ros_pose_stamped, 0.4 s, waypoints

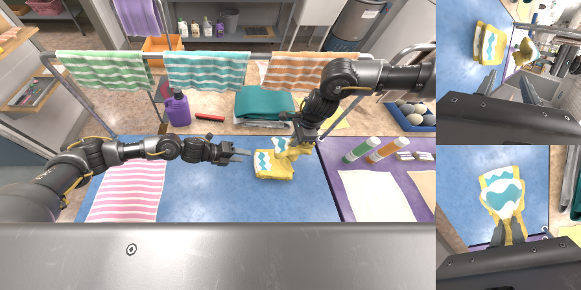R 477 -302 1076, 0 0 -100, 100 -1 0, 14. L 425 -102 1050, 10 -90 -41, -1 -42 91, 50. Base. Head 0 58. Camera 119 0 1626, 53 0 -85, 0 -100 0
right_pose: {position: {x: 0.4767, y: -0.3024, z: 1.0756}, orientation: {x: 0.712, y: 0.702, z: 0.000, w: 0.002}}
right_gripper: {position: 0.0136}
left_pose: {position: {x: 0.4252, y: -0.1017, z: 1.0500}, orientation: {x: 0.840, y: 0.024, z: 0.046, w: 0.540}}
left_gripper: {position: 0.0501}
base: {forward: 0.0000, left: 0.0000, turn_left: 0.000}
head: {pan: -0.001, tilt: 1.013}

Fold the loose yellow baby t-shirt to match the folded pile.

right_pose: {position: {x: 0.4767, y: -0.3027, z: 1.0820}, orientation: {x: 0.711, y: 0.703, z: -0.004, w: 0.002}}
right_gripper: {position: 0.0113}
left_pose: {position: {x: 0.4544, y: -0.1344, z: 1.0792}, orientation: {x: 0.839, y: 0.024, z: 0.044, w: 0.542}}
base: {forward: -0.0004, left: 0.0000, turn_left: 0.000}
head: {pan: 0.000, tilt: 1.013}
